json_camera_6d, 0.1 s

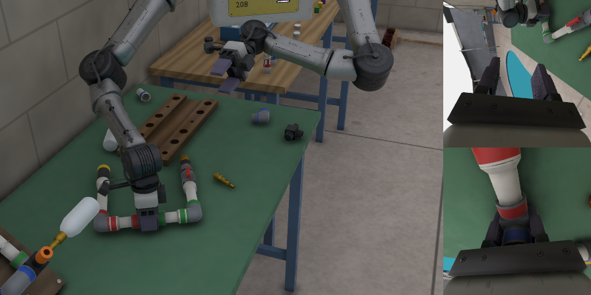R -182 181 1378, 1 86 51, -15 -50 85, 34. L 2 -176 1451, -50 74 -45, 32 64 69, 53. Base. Camera 1730, -3 -84 -53
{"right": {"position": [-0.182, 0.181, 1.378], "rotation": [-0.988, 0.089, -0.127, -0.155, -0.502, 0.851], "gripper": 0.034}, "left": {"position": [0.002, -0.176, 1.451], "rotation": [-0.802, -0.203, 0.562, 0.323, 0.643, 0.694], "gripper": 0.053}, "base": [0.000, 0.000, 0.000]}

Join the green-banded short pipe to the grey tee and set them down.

{"right": {"position": [-0.182, 0.185, 1.380], "rotation": [-0.987, 0.083, -0.134, -0.158, -0.525, 0.837], "gripper": 0.001}, "left": {"position": [0.001, -0.176, 1.450], "rotation": [-0.802, -0.203, 0.561, 0.322, 0.644, 0.694], "gripper": 0.053}, "base": [0.000, 0.000, 0.000]}
